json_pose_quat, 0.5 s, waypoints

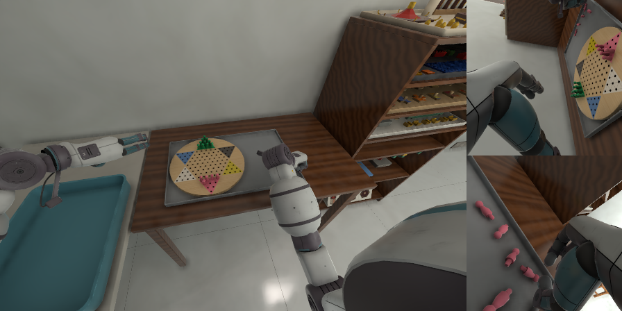R 501 -517 42, -17 -23 -96, 22 -96 19, 9, tips 25 38 133, 26 79 136, 8 55 93. L 730 113 266, 72 -24 -66, 12 97 -22, 119, tips 21 14 152, 30 -130 154, 6 -130 154. Base. Camera 187 -35 685, 62 -30 -72, -44 -90 0
{"right": {"position": [0.501, -0.517, 0.042], "rotation": [0.107, 0.985, 0.100, -0.095], "gripper": 0.009, "thumb": [0.025, 0.038, 0.133], "index": [0.026, 0.079, 0.136], "middle": [0.008, 0.055, 0.093]}, "left": {"position": [0.730, 0.113, 0.266], "rotation": [0.395, 0.012, 0.910, -0.124], "gripper": 0.119, "thumb": [0.021, 0.014, 0.152], "index": [0.030, -0.130, 0.154], "middle": [0.006, -0.130, 0.154]}, "base": [0.000, 0.000, 0.000]}

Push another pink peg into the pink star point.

{"right": {"position": [0.514, -0.521, 0.012], "rotation": [0.107, 0.984, 0.106, -0.095], "gripper": 0.010, "thumb": [0.024, 0.038, 0.133], "index": [0.026, 0.080, 0.136]}, "left": {"position": [0.731, 0.113, 0.266], "rotation": [0.395, 0.006, 0.910, -0.124], "thumb": [0.021, 0.013, 0.152]}}
